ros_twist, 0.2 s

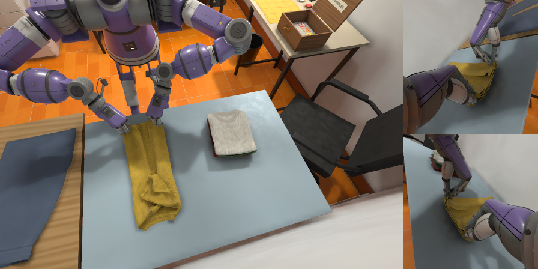R 403 -81 52, 4 7 -100, 77 64 8, 0, tips 15 38 125, 22 54 127, 4 52 126, -13 47 122. L 396 48 52, 6 -7 -100, -82 56 -9, 0, tips 15 -38 126, 21 -53 126, 3 -49 127, -13 -47 121. Base. Camera 873 101 758, -45 15 -88, 26 97 4

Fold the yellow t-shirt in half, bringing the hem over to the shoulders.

right_twist: {linear: {x: 0.042, y: 0.004, z: 0.091}, angular: {x: -0.03, y: 0.13, z: 0.00}}
right_gripper: {position: 0.000}
right_thumb: {thumb_x: 0.000, thumb_y: 0.000, thumb_z: 0.000}
right_index: {index_x: 0.000, index_y: 0.000, index_z: 0.000}
right_middle: {middle_x: 0.000, middle_y: 0.000, middle_z: 0.000}
right_ring: {ring_x: 0.000, ring_y: 0.000, ring_z: 0.000}
left_twist: {linear: {x: 0.043, y: 0.003, z: 0.094}, angular: {x: 0.03, y: 0.16, z: 0.00}}
left_gripper: {position: 0.000}
left_thumb: {thumb_x: 0.000, thumb_y: 0.000, thumb_z: 0.000}
left_index: {index_x: 0.000, index_y: 0.000, index_z: 0.000}
left_middle: {middle_x: 0.000, middle_y: 0.000, middle_z: 0.000}
left_ring: {ring_x: 0.000, ring_y: 0.000, ring_z: 0.000}
cmd_vel: {linear: {x: 0.000, y: 0.000}, angular: {z: 0.00}}
